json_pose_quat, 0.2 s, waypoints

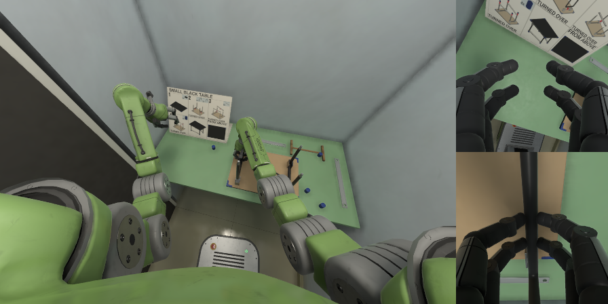R 583 -16 84, 0 0 -100, 12 99 0, 9, tips 18 -13 145, 18 12 146, -18 12 146, -18 -13 146. L 606 354 305, 49 -9 -87, 28 -92 26, 33, tips 19 25 146, 18 -25 147, -18 -25 146, -18 25 146. Base. Camera 106 10 831, 56 7 -83, 12 -99 0
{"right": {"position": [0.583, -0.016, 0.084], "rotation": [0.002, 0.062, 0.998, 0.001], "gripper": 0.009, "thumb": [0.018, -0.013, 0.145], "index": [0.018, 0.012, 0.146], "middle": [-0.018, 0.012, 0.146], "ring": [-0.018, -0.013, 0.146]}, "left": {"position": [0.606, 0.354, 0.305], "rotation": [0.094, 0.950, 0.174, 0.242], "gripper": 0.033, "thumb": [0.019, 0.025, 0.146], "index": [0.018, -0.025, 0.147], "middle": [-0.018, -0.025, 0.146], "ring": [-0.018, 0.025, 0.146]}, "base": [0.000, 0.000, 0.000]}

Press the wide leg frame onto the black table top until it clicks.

{"right": {"position": [0.582, -0.018, 0.074], "rotation": [-0.005, 0.062, 0.998, 0.009], "gripper": 0.000, "thumb": [0.018, 0.014, 0.129], "index": [0.018, -0.027, 0.119], "middle": [-0.018, -0.027, 0.118], "ring": [-0.018, 0.026, 0.120]}, "left": {"gripper": 0.034, "thumb": [0.019, 0.025, 0.147], "middle": [-0.018, -0.026, 0.147], "ring": [-0.018, 0.024, 0.146]}}
